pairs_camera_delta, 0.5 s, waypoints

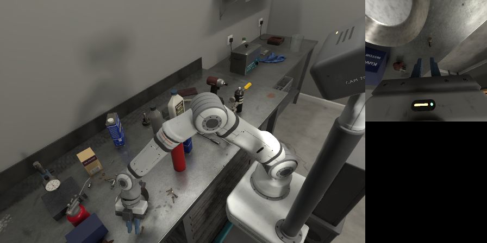R -189 417 777, 1 97 26, 98 4 -20, 19. Base. Camera 853, -10 -76 -64

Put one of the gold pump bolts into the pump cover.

position x=+13 y=-9 z=+18 rotation rx=+0.0 ry=+0.1 rz=+0.0
